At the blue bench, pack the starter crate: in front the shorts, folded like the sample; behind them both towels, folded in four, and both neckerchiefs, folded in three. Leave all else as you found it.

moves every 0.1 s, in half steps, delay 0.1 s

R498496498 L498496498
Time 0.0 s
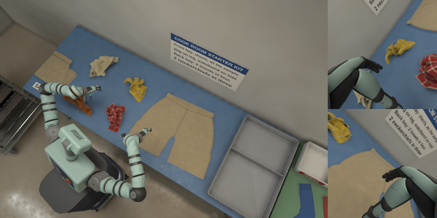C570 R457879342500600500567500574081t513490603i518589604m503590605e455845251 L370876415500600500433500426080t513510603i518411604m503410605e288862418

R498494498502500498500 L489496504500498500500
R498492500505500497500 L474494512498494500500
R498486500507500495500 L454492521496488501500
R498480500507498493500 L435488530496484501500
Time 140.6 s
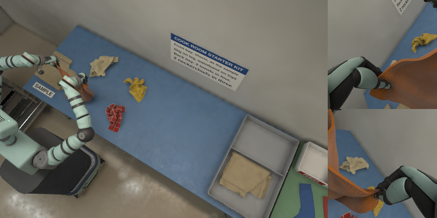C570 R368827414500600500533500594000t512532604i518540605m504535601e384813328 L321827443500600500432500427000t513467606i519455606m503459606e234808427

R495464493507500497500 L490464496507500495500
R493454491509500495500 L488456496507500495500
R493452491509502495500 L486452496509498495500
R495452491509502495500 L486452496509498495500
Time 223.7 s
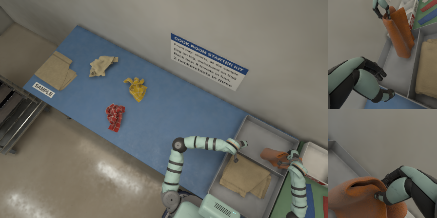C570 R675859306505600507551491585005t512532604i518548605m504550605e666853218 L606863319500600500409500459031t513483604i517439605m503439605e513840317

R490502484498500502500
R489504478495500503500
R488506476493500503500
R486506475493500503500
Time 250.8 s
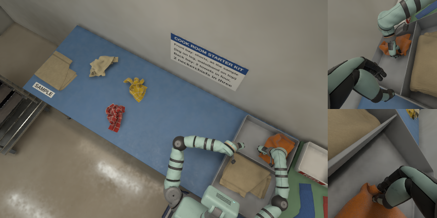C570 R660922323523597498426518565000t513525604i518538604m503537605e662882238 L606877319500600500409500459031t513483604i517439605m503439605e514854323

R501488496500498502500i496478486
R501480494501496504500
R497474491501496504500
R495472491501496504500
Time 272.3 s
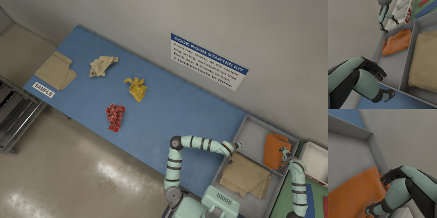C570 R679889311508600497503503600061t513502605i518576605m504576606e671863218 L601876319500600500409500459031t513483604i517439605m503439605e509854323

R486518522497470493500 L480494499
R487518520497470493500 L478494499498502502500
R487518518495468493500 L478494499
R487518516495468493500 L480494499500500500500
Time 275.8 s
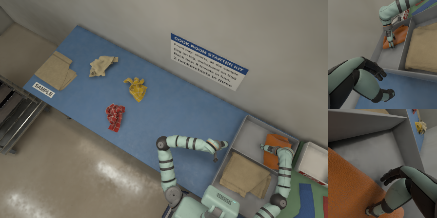C570 R671920327531593518414519548062t513502605i518576605m504576606e660882240 L580873321500600500408500460031t513483604i517439605m503439605e489853322

R499508496
R499506496
hold
Rt500501500
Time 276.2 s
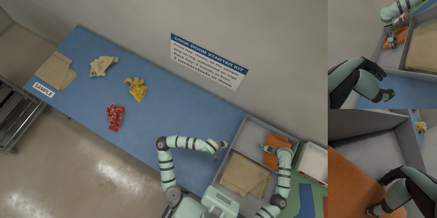C570 R671921327530594519414518548062t512501605i517576605m504576606e661883240 L580873321500600500408500460031t513483604i517439605m503439605e489853322

R500504498i501501501
Ri501496501m500497500
Rt500503500i501494501m500495500
Ri501496500
R503504496t501503500m500495500
Rt501503500i501496500m500495500
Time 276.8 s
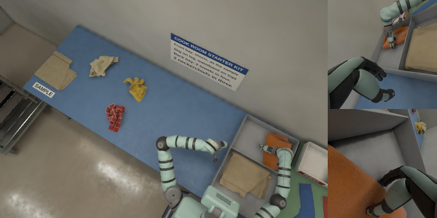C570 R670921327530594519414518548057t512503605i517574606m504572606e660883240 L580873321500600500408500460031t513483604i517439605m503439605e489854322

Rt501504500i501495500m500495500
Rm500495500
Rt500504500i501495500m500494500
Rt500504500i501495500m500494500
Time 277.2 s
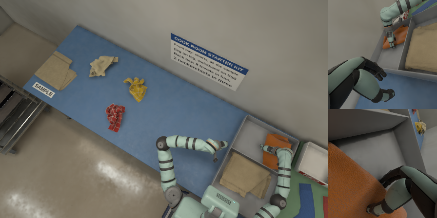C570 R671921327530594519414518548051t513505605i517572605m504566606e661883240 L580873321500600500408500460031t513483604i517439605m503439605e489854322

Rt500504500i500495500m500494500
Rt500504500i500495500m500494500
Rt501505500i500495500m500494500
Ri501495500m500494500
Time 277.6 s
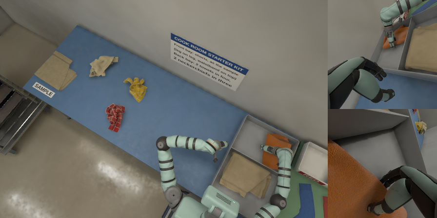C570 R671922327530594518414518548043t512507605i517567605m504558606e661883240 L580873321500600500408500460031t513483604i517439605m503439605e489854322

Rt501505500i501495500m500494500
Rt501505500i500496500m500494499
Rt501506500i500496500m500494499
Ri500496500m500494500
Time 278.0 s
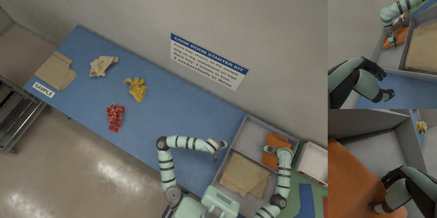C570 R671922327531593518414519548035t512510605i518562605m504552606e661883240 L580873321500600500408500460031t513483604i517439605m503439605e489854322

Rt501506500i500496500m500495500
Rt501506500i500496500m500495500
Rt501507500i500496501m500494500
Rt501507500i500496501
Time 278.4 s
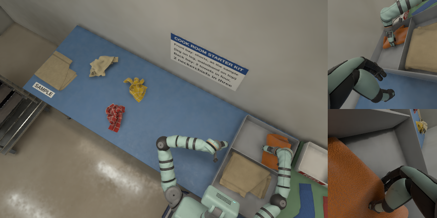C570 R671922327531593518414519548028t512512605i518558605m504546606e661883240 L580873321500600500408500460031t513483604i517439605m503439605e489853322

Rt501508500i500495500m500494500
Rt501503499i500493499m500494499
Ri500493499
Ri500494500
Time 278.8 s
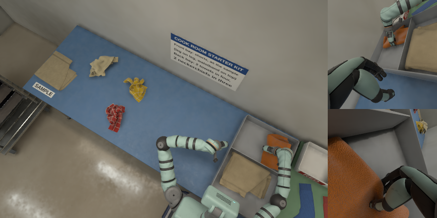C570 R671922327531593518414519548020t512513605i518551605m503541606e661883240 L580873321500600500408500460031t513483604i517439605m503439605e489853322

Ri500495500
Rt501504500i500495500
Ri500494499
Ri500495499
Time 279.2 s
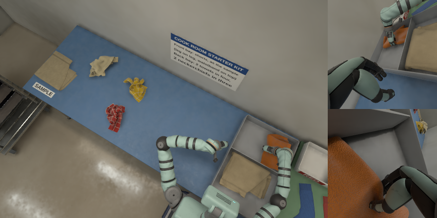C570 R671922327531593518414519548018t512512604i518546606m503540606e661883240 L580873321500600500408500460031t513483604i517439605m503439605e489853322

Ri500495499
hold
Ri500496499
Rt501510499i500498499m500497498
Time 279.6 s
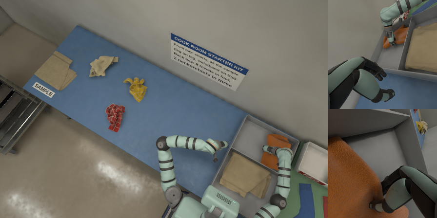C570 R671922327531593518414519548015t511512604i518541605m503539606e661883240 L580873321500600500408500460031t513483604i517439605m503439605e489853322

Rt502517498i499495498m500495498
Rt503523496i499491496m501493497
Rt503523495i499491496m501493497
Rt503523495i498491496
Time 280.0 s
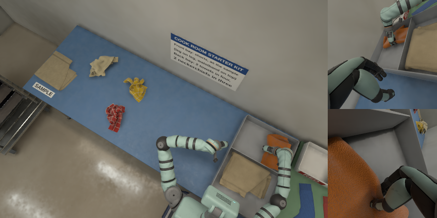C570 R671922327531593518414519548010t511515605i518538604m503538606e661883240 L580873321500600500408500460031t513483604i517439605m503439605e489853322

hold
Rt503524494
R501502496
hold
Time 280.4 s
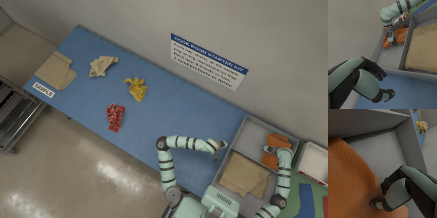C570 R671922327531593518414519548008t511516605i519536603m503538606e661883240 L580873321500600500408500460031t513483604i517439605m503439605e489854322

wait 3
R501500496
hold
hold
R501502496
hold
hold
R503502496
hold
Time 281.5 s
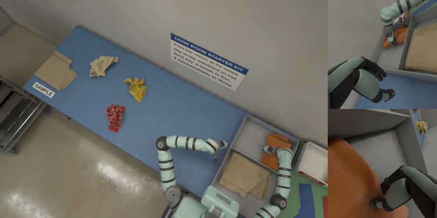C570 R671922326531593518414519548008t511517605i519536603m503538606e661883240 L580873321500600500408500460031t513483604i517439605m503439605e489854322

hold
hold
hold
R503502494
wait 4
R503486496500500502500
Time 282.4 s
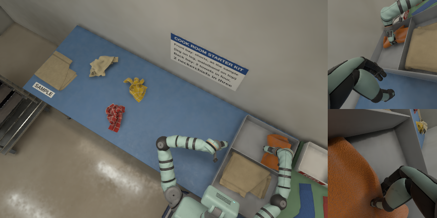C570 R672922326531593518414519548008t511517605i519536603m503538606e661883240 L580873321500600500408500460031t513483604i517439605m503439605e489854322

R503470494
R501452492499500504500
R499434492
R497428491500500502500
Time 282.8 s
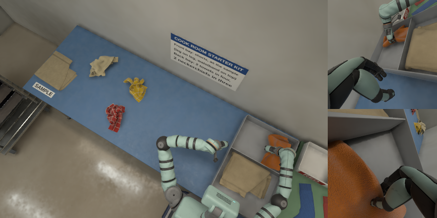C570 R673916326529594518414518548007t511518605i519536603m503538606e661880240 L580873321500600500408500460031t513483604i517439605m503439605e489854322

R495428491499500504500
R495430491
R498430490497502504500
R498430488499506506500
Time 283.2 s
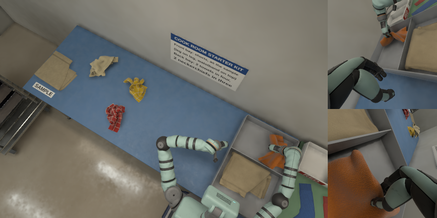C570 R672901325527595518414516548007t512518605i519536603m503538606e659873242 L580873321500600500408500460031t513483604i517439605m503439605e489853322

R494426487501510506500
R493424483501514508500
R491422480500514510500
R489422480502514510500
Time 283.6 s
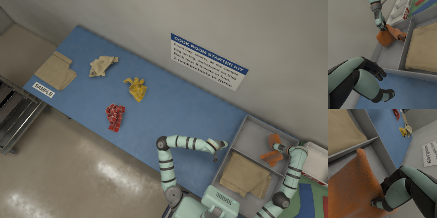C570 R672885322523596515416511554007t511518605i519536603m503538606e657864242 L580873321500600500408500460031t513483604i517439605m503439605e489853322

R487424480502514510500
R487430480500514510500e486462496
R487438480500516510500e491466491
R487450482503516509500
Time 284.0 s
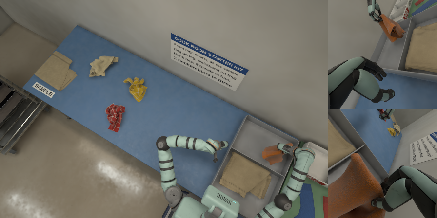C570 R670869319517598514422504563007t511518604i519536603m503538606e656856240 L580873321500600500408500460031t513483604i517439605m503439605e489854322

R489462482503518509500
R488472484503524509500
R488474488503530507500t504522495
R488476488503530507500
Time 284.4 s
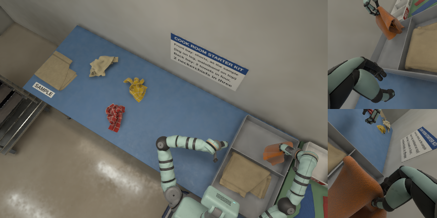C570 R667860315512598514432498574007t510518604i519536603m503539606e659853234 L580873321500600500408500460031t513483604i517439605m503439605e489853322

R488474486503530507500
R488476486503530505500i497492496
R488478488503530505500t505522495
R487478490503530507500
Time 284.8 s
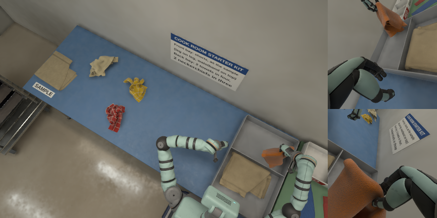C570 R665856313512598513452494587007t509519605i519536603m502539607e663852227 L580873321500600500408500460031t513483604i517439605m503439605e489853322

R487478492503532507500t506522494
R485480492503532505500
R485482490501530504500
R487484490501530506500
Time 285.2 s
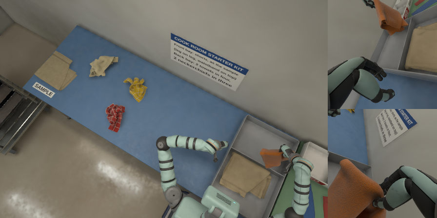C570 R662851311510599512477490597006t507519605i518536603m502540607e664849222 L580873321500600500408500460031t513483604i517439605m503439605e489853322

R487484492503530507500e496480489
R487486494503530505500e495484491
R487486494503532505500e495488495
R485486494503532505500e492484497
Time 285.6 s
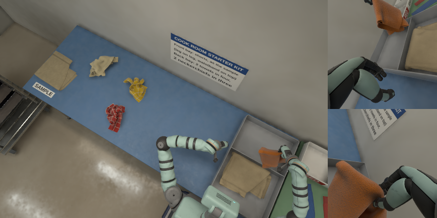C570 R660849310509599512498488599006t506519604i518536603m502540607e664846219 L580873321500600500408500460031t513483604i517439605m503439605e489853322

R485490494503530507500m502492495
R485490496503530507500
R486492496501530504500
R488494496501524504500
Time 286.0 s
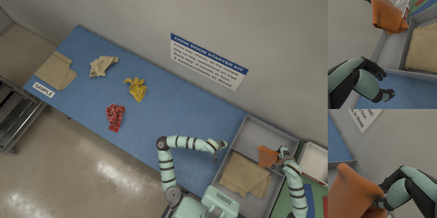C570 R657847310507599513522486597006t506520604i518536603m505541607e663842218 L580873321500600500408500460031t513483604i517439605m503439605e489854322

R490496496502518502500
hold
R496496497500502500500t508521495
hold
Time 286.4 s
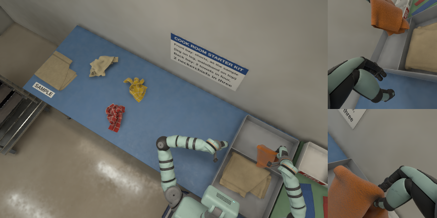C570 R655847309507599512536486592005t506520604i518536603m507541607e661840218 L580873321500600500408500460031t513483604i517439605m503439605e489854322

hold
hold
hold
hold
